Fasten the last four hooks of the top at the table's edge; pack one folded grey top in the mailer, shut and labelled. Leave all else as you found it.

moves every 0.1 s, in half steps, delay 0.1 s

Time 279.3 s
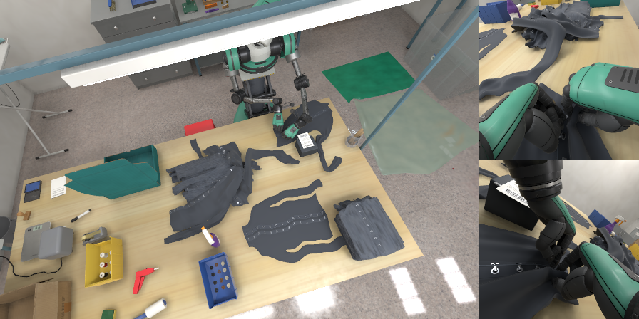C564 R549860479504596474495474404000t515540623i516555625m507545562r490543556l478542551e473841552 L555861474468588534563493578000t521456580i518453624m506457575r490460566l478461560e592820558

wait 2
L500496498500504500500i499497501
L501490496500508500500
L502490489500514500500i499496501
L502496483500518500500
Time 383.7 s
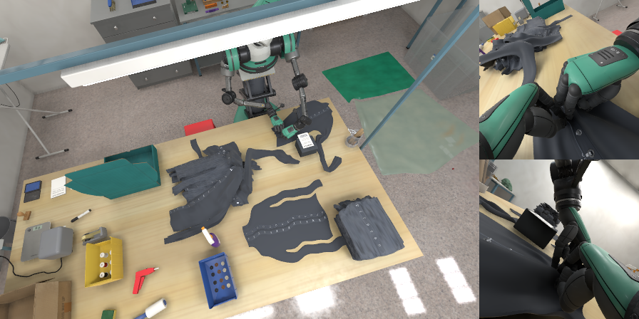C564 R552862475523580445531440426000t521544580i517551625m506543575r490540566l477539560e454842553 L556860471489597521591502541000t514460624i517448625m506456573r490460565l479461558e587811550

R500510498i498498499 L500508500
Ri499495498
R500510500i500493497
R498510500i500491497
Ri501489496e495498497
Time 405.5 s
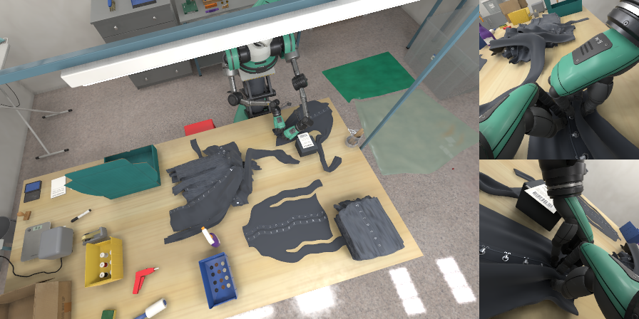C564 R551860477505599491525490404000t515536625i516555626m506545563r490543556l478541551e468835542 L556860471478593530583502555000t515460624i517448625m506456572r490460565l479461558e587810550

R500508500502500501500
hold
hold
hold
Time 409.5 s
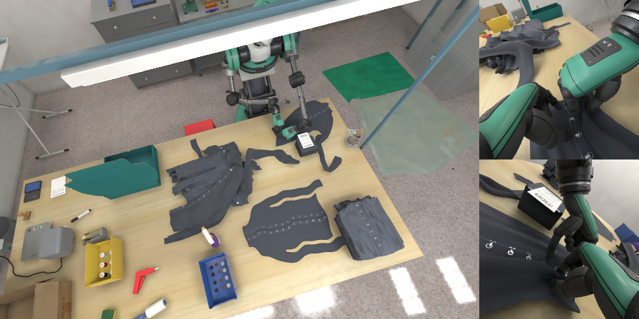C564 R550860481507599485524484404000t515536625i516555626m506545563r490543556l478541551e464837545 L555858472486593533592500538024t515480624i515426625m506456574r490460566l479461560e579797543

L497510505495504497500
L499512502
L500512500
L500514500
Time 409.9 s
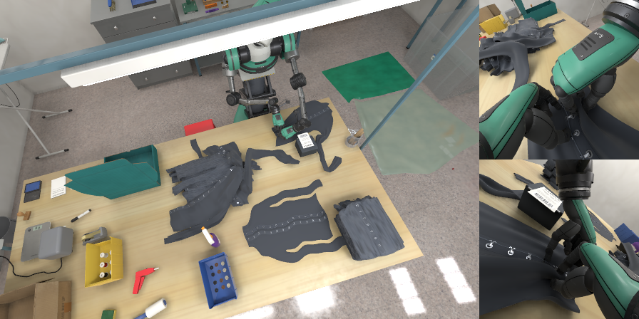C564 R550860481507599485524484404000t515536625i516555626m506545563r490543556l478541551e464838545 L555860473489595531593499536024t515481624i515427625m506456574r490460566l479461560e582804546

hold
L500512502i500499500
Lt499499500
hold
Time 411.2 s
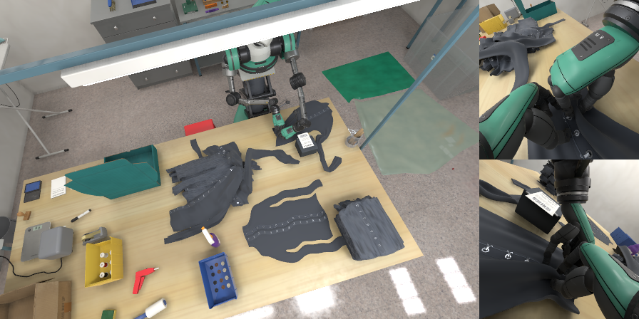C564 R551859479509597479523478405000t515536625i516555626m506545563r490543556l478541551e464838545 L555860473489595530594499535024t515481624i515426625m506456574r490460566l479461560e582803545

Li499499501
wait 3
Li500498500
L500506500500498500500t499497500
L502496500498494499500
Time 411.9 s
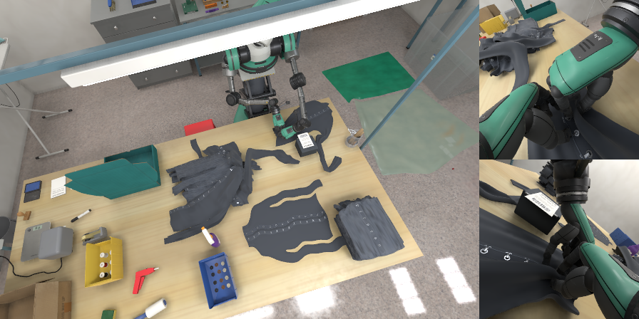C564 R551859479509597478523477406000t515536625i516555626m506545563r490543556l478541551e464838545 L555860473489595530594500535024t515481624i515427626m506456574r490460566l479461560e582803545

L503490497496488499500t500494500i500505500
L506492492496482501500
L509494485497476503500t500495500i500506500
L510498483497474503500t500496500i500506500
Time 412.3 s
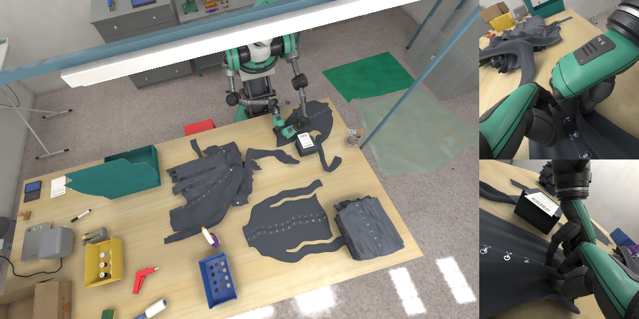C564 R551859479509597479523477406000t515536625i516555626m506545563r490543556l478541551e464838545 L555859472487595527590500544017t515475624i515430626m506456574r490460566l479461560e586809549

L507500488498480500500t500496500i500506500
L504500493t500496500i500507500
Lt500496500i500507500
Lt500496500i501507500
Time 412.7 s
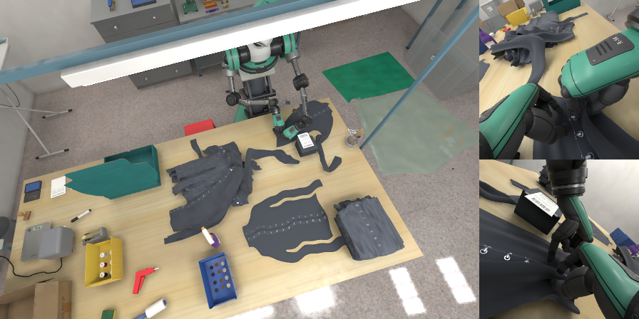C564 R551859479509597479523477406000t515536625i516555626m506545563r490543556l478541551e464838545 L556859470484596524584501553008t515471624i515437626m506456574r490460566l479461560e589812551

Lt500496500i501507500
Lt500496500i501507500
Lt500495500i501507499
Lt500495500
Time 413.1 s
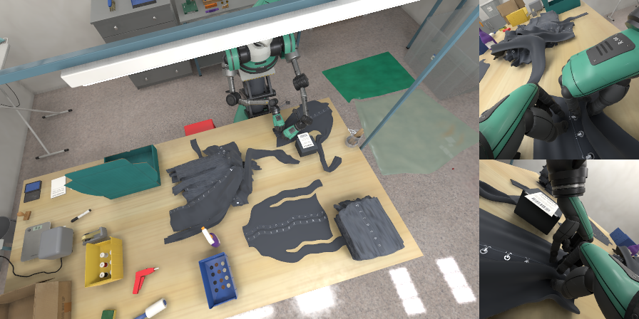C564 R551859479509597479523477406000t515536625i516555626m506545563r490543556l478541551e464838545 L556859469484596524585501553000t515466624i516445626m506456574r490460566l479461560e589811551

Lt500495500
Lt500495500
Lt500495500
Lt500498499i500502500m500500499r500500499
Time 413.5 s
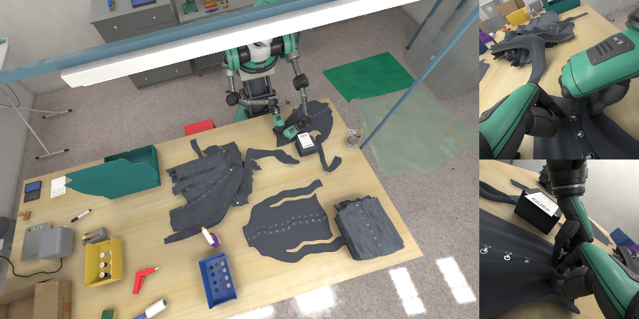C564 R551859479509597479523477406000t515536625i516555626m506545563r490543556l478541551e464838545 L556859469484596524585501553000t515461625i517448625m506456574r490460566l479461560e589811551

R500500498504500501500 L500502500t500498499l500500499
R500500498513500503500 L500508500m500500498
R499502496520500505500 L500512500t500497499i500502499r500500499
R499502496522498507500 L500514500i500502499
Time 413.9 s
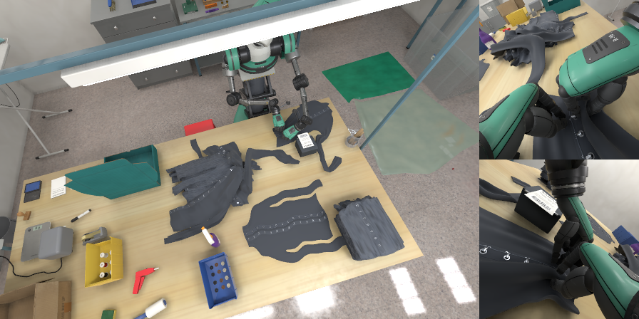C564 R550860479508598484523483404000t515536625i516555626m506545563r490543556l478541551e465838544 L556860469484596524585501553000t515461625i517450625m506456573r490460565l478461559e589811551

R499502496518498506500 L500512502500498500500t500496499i500503499
Lt500495499l501500499
hold
hold
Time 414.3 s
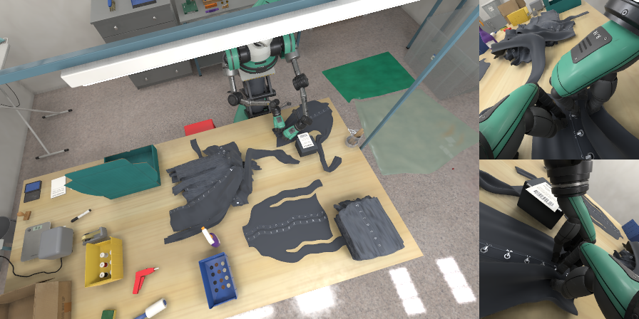C564 R550860479505600494525493403000t515536625i516555626m506545563r490543556l478541551e468836542 L556860469483596524584501554000t515461625i517450625m506456572r490460565l479461558e588812551

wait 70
L499512504503500503500
L498512507505500505500
L498512507507500504500
L498512509509502504500
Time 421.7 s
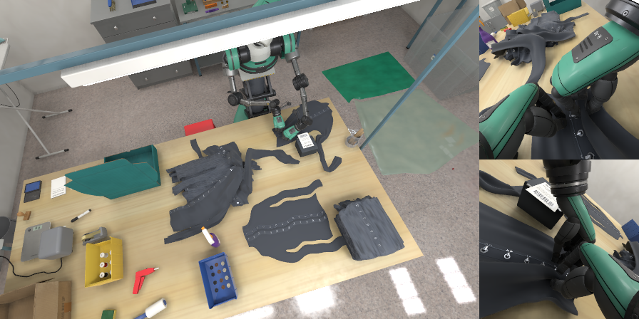C564 R550860479505600494525492403000t515536625i516555626m506545563r490543556l478541551e468836542 L556860470482595525584502554000t514461625i517450625m506456572r490460565l479461558e588812551

L498512509509502504500
R500500500 L498510509509500504500
L498510507
hold
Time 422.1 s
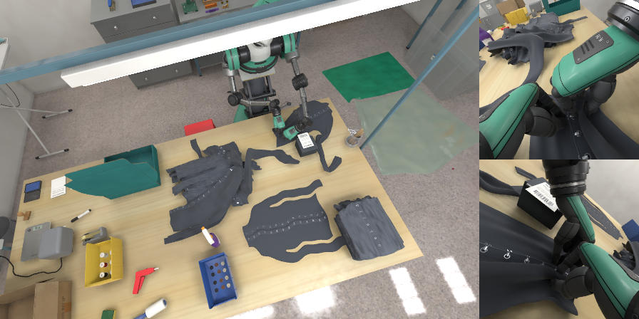C564 R550860479505600494525493403000t515536625i516555626m506545563r490543556l478541551e468836542 L556860471480593530584501554000t514460625i517449625m506456572r490460565l479461558e587809549

L499510504
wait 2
R500500498
hold
R500502498502500501500
R500502498507500502500
R501504498509500502500
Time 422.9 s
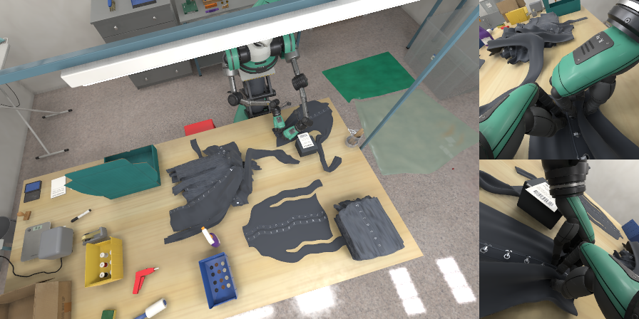C564 R550860479505600494525493403000t515536625i516555626m506545563r490543556l478541551e468836542 L556860471480593530584501554000t514460625i517449625m506456572r490460565l479461558e587809549

R501504498511500502500
R500504498
hold
hold
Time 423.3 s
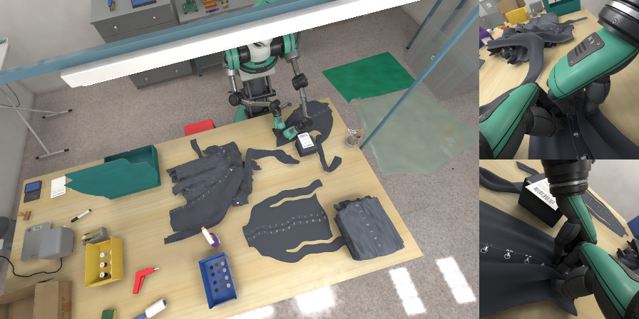C564 R550860478504600500525499403000t515536625i516555626m506545563r490543556l478541551e470834541 L556860471480593530584501554000t514460625i517449625m506456572r490460565l479461558e587809549

L500504502
L500496502500500500500
L501494498495500497500
R500502500500500502500 L502496493490500494500
L502500493490500494500
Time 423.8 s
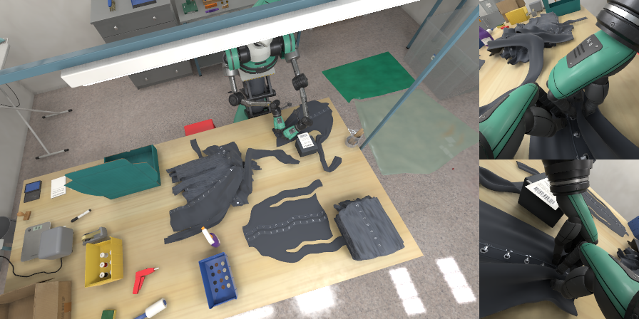C564 R550860478504600500525499403000t515536625i516554626m506545563r490543556l478541551e470835541 L556860471480593530584501554000t514461625i517450625m506456572r490460565l479461558e587810550

L501506496493500496500
L501510498495500497500
L500512498
hold
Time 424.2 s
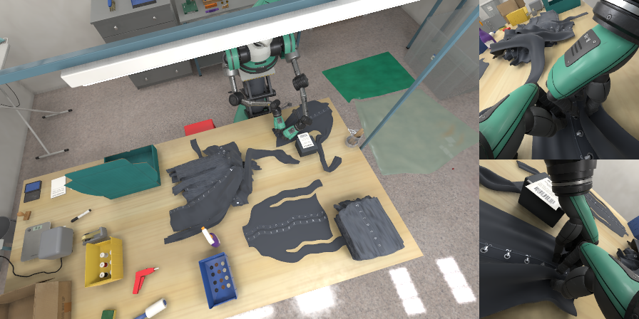C564 R550860478503600500525499403000t515536625i516555626m506545563r490543556l478541551e470834541 L556860470483596524584501554000t515461625i517450625m506456572r490460565l479461558e588812551

hold
R500504498 L500510500
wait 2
R500502500498500499500
R500500500493500498500
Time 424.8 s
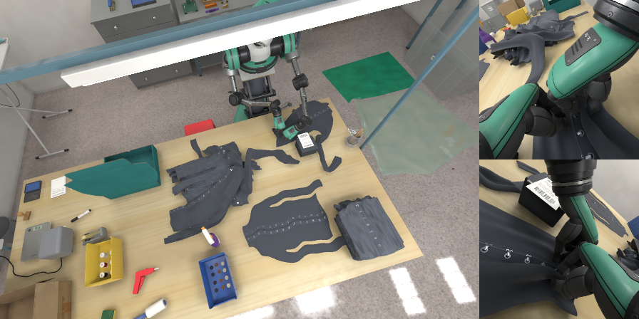C564 R550860479503600500525499403000t515536625i516555626m506545563r490543556l478541551e470834541 L556860469484596524584501554000t516461625i517450625m506456572r490460565l479461558e588812551

R498500500491500498500
R500500500491500498500
R500500500 L499510502505500503500
R500500500498500499500 L498510507508500506500
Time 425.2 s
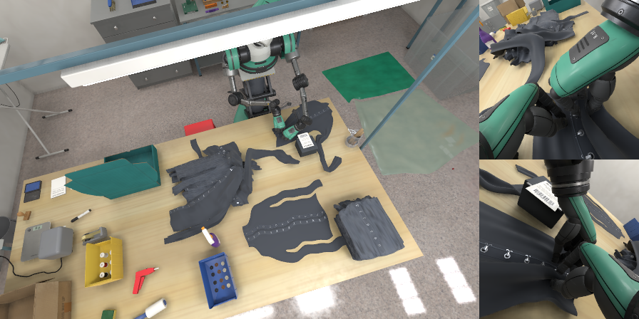C564 R550860479505600496525495403000t515536625i516555626m506545563r490543556l478541551e468835542 L556860469484596524584501554000t516461625i517451625m506456572r490460565l479461558e588812551

L498510509510500508500
L498512509512500507500
L498510509
L498510507
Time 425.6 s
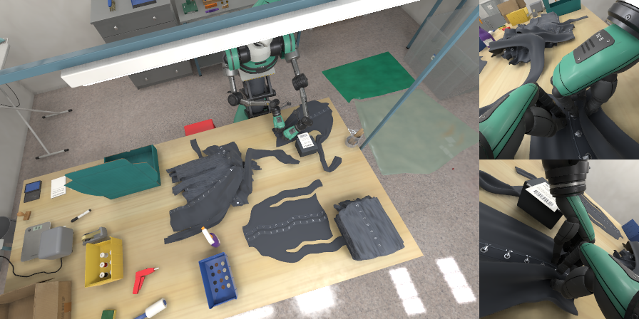C564 R550860479505600494525493403000t515536625i516555626m506545563r490543556l478541551e468836542 L556860470480594529584501554000t514460625i517449625m506456572r490460565l479461558e587810549

hold
hold
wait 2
R501502498504500501500
R501504498509500502500
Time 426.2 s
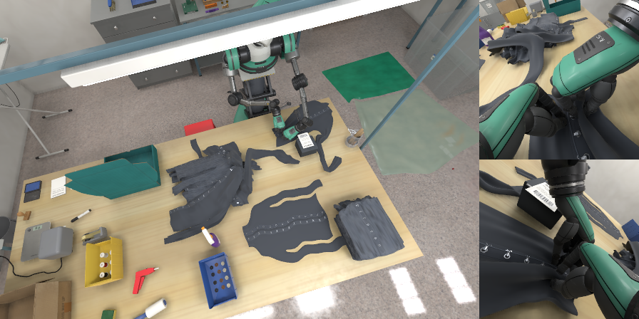C564 R550860479505600494525493403000t515536625i516555626m506545563r490543556l478541551e468836542 L556860471479593530584501554000t514460625i517449625m506456572r490460565l479461558e587809549

R501504496511500503500
R499506496511500503500
R500508498511500503500
R500508498511500503500
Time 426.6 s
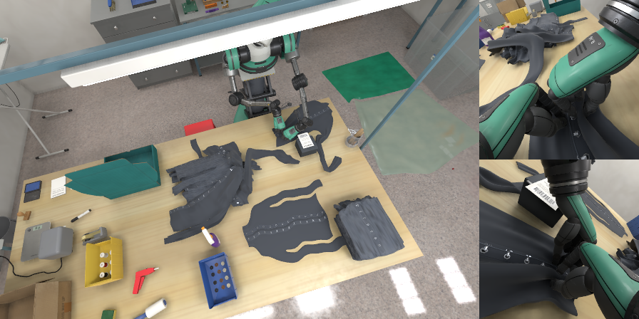C564 R550860478504600500525499403000t515536625i516554626m506545563r490543556l478541551e470834541 L556860471479593530584501554000t514460625i517449625m506456572r490460565l479461558e587809549

hold
hold
R500508500
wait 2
R500510500504500501500
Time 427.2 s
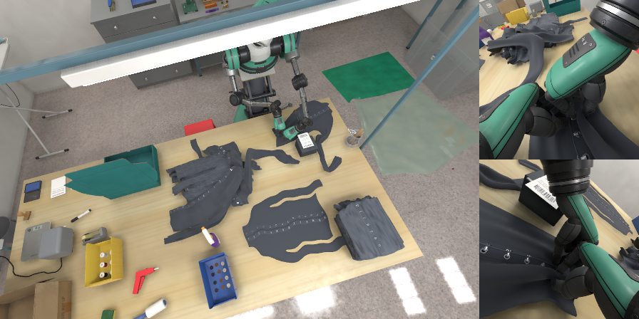C564 R550860478503600505525504403000t515536625i516554626m506545563r490543556l478541551e471833540 L556860471479593530584501554000t514460625i517449625m506456572r490460565l479461558e587809549

R500512498505500503500
L500502500
L500496500500500500500
L501496496495500497500
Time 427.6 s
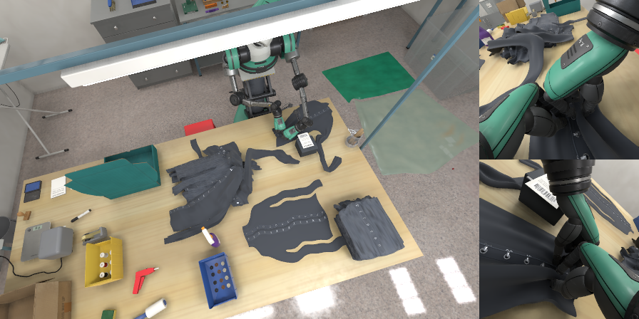C564 R550860478502600506525505403000t515535625i516554626m506545563r490543556l478541551e472833540 L556860471479593531584501554000t514460625i517449625m506456572r490460565l479461558e586809549

L502496493490500494500
L502502491490500494500
L501508494493500496500
L501512496495500497500
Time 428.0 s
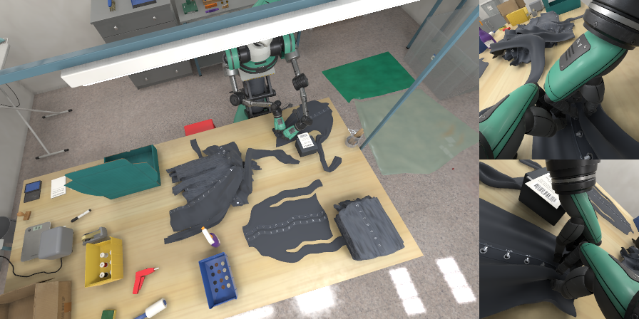C564 R550860478502600506525505403000t515535625i516554626m506545563r490543556l478541551e472833540 L556860470483595525584501554000t515461625i517450625m506456572r490460565l479461558e588811550

L501512498
L502512500
L500512500
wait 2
R499508502496500499500
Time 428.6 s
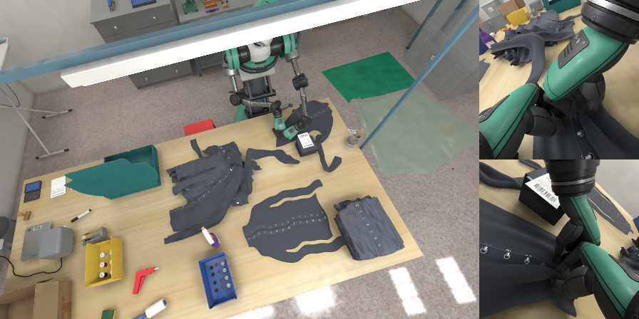C564 R550860478502600506525505403000t515535625i516554626m506545563r490543556l478541551e472833540 L556860469484596523584501554000t516461625i517450625m506456572r490460565l479461558e588812551

R499506502489500497500
R499504502486500495500
R499500504486500495500
R498500507489500497500e481506505
